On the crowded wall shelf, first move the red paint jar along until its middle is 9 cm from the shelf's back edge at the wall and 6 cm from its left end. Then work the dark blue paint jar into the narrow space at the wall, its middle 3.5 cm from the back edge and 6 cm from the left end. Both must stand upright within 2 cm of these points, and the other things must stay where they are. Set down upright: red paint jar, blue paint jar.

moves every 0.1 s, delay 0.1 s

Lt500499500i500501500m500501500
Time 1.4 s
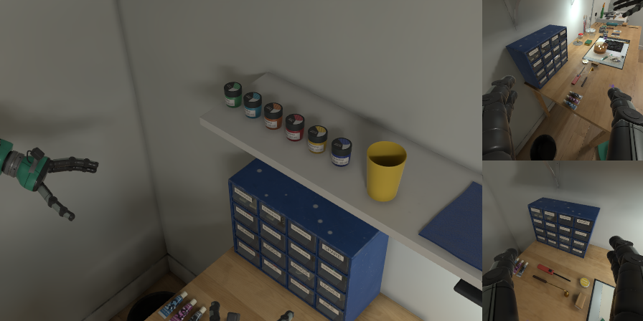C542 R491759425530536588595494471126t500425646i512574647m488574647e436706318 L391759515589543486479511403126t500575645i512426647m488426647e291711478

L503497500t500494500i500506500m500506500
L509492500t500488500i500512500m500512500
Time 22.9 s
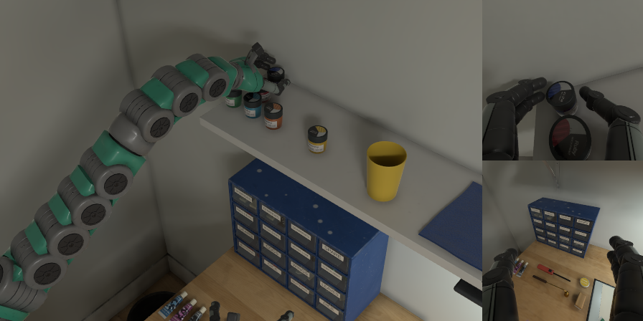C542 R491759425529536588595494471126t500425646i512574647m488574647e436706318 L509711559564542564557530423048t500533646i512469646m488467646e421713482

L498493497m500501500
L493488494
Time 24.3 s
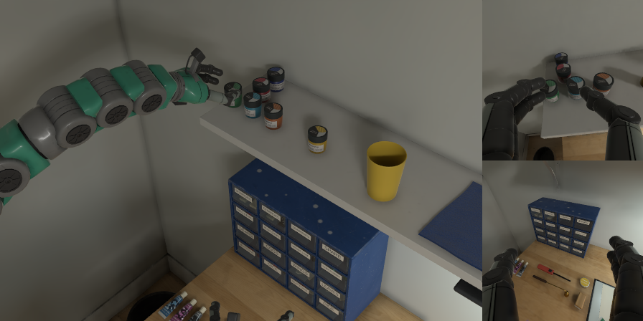C542 R491759425529537588595494471126t500425646i512574647m488574647e436706318 L477697528563546563565514425048t500533646i512468646m488468646e381680452

L472497474495498500500
L477497478495498500500
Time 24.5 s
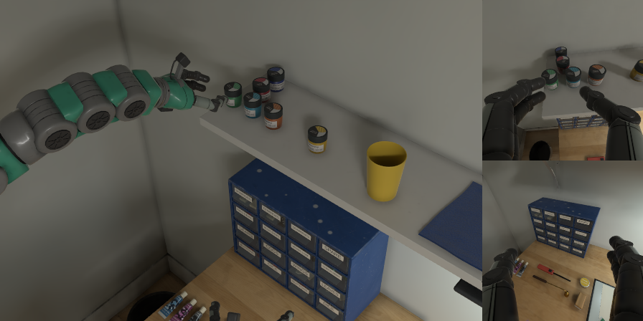C542 R491759425529537588595494471126t500425646i512574647m488574647e436706318 L471697522562547563566511426048t500533646i512468646m488468646e375677446

L482498483496499500500
L487498486497499500500
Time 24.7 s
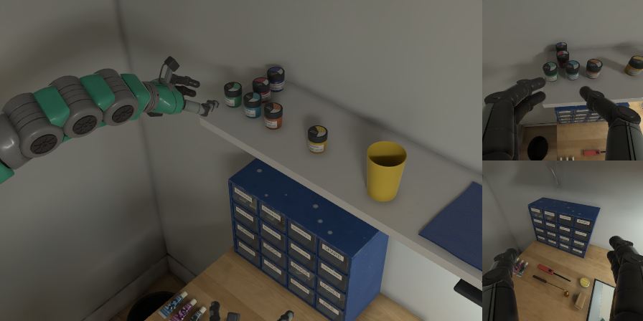C542 R491759425529536588595494471126t500425646i512574647m488574647e436706318 L467697518562549562567509426048t500533646i512468646m488468646e371676443

L492499492
hold
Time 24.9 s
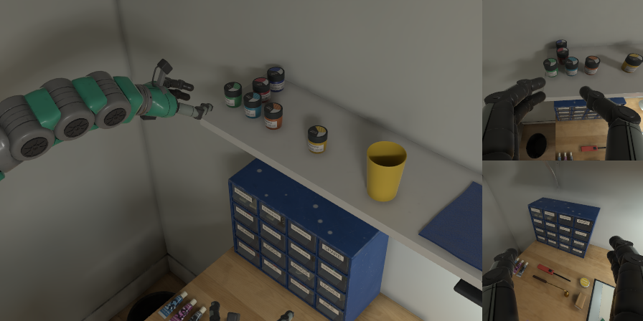C542 R491759425529536588595494471126t500425646i512574647m488574647e436706318 L465696516561549562567508427048t500533646i512468646m488468646e369675441

L500500500
hold
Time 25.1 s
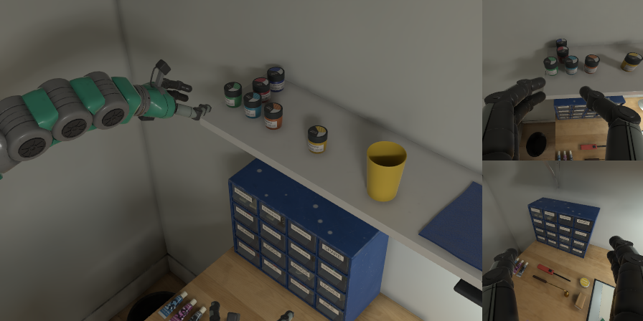C542 R491759425529536588595494471126t500425646i512574647m488574647e436706318 L465696516561550561567508427048t500533646i512468646m488468646e369675441

hold
hold
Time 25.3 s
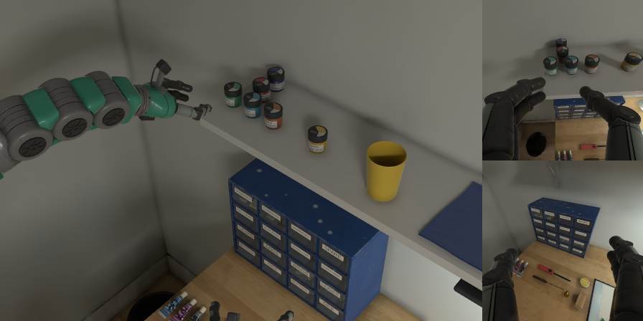C542 R491759425529536588595494471126t500425646i512574647m488574647e436706318 L465696516561550561567508427048t500533646i512468646m488468646e369675441

hold
hold
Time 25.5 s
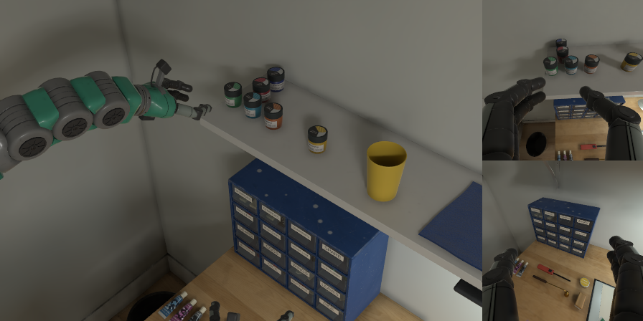C542 R491759425529536588595494471126t500425646i512574647m488574647e436706318 L465696516561550561567508427048t500533646i512468646m488468646e369675441

hold
hold
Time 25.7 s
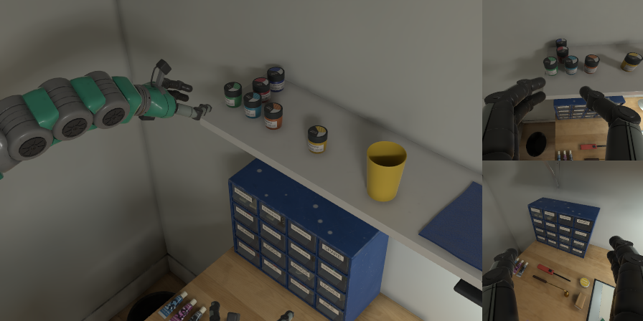C542 R491759425529536588595494471126t500425646i512574647m488574647e436706318 L465696516561550561567508427048t500533646i512468646m488468646e369675441

hold
hold
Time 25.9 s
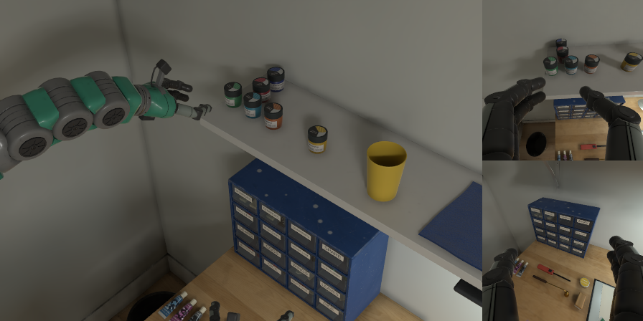C542 R491759425529536588595494471126t500425646i512574647m488574647e436706318 L465696516561550561567508427048t500533646i512468646m488468646e369675441

done
